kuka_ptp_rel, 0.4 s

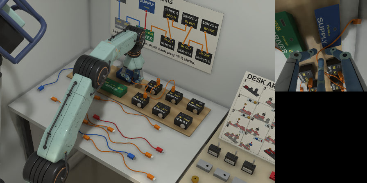R joints -8 30 57 -2 74 50, 629 80 57, 9 1 -100, 74 -67 5, 26, tips 0 -21 147, 18 10 147, -18 10 146. Torso joints 56. Base. Camera -564 -673 1152, 66 40 -64, 56 -83 5

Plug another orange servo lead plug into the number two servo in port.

GRIP(9.7)
SET_thumb({thumb_x 0.0, thumb_y 4.7, thumb_z 0.0})
SET_index({index_x -4.3, index_y -2.5, index_z 0.1})
SET_middle({middle_x 2.3, middle_y -1.2, middle_z 0.1})
